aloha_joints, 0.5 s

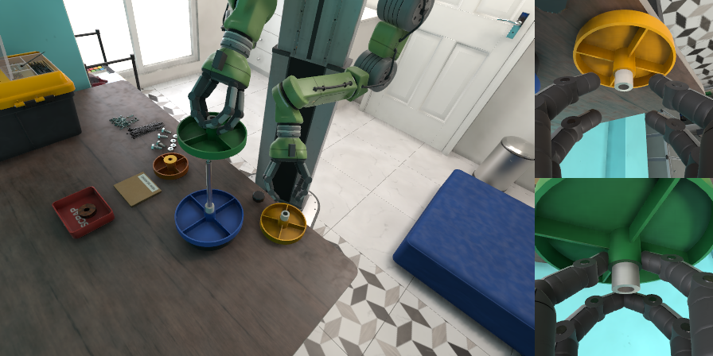R joints -30 -22 50 96 124 112 79, 508 -44 288, 59 -3 -80, 4 100 -1, 19, tips 19 -16 146, 18 19 146, -18 4 141, -18 -5 141. L joints -33 -24 19 98 120 92 128, 425 132 88, 51 29 -81, -50 87 0, 40, tips 19 28 147, 18 -28 147, -18 -28 146, -18 28 146. Torso joints 801. Base. Camera 932 227 632, -69 -21 -69, -40 91 12
[-0.570, -0.425, 0.332, 1.716, 2.101, 1.604, 2.237, 0.32, 0.019, 0.028, 0.147, 0.018, -0.028, 0.147, -0.018, -0.028, 0.146, -0.018, 0.028, 0.146, -0.526, -0.382, 0.871, 1.674, 2.170, 1.959, 1.383, 0.15, 0.019, -0.016, 0.146, 0.018, 0.019, 0.146, -0.018, 0.004, 0.141, -0.018, -0.005, 0.141, 0.801, 0.000, 0.000, 0.000]

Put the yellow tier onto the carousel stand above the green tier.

[-0.572, -0.427, 0.332, 1.717, 2.101, 1.604, 2.238, 0.32, 0.018, 0.028, 0.147, 0.018, -0.028, 0.147, -0.018, -0.028, 0.146, -0.018, 0.028, 0.146, -0.491, -0.183, 0.825, 1.501, 2.243, 1.916, 1.367, 0.04, 0.019, 0.012, 0.132, 0.018, -0.021, 0.123, -0.018, -0.018, 0.128, -0.018, 0.018, 0.127, 0.801, 0.000, 0.000, 0.000]
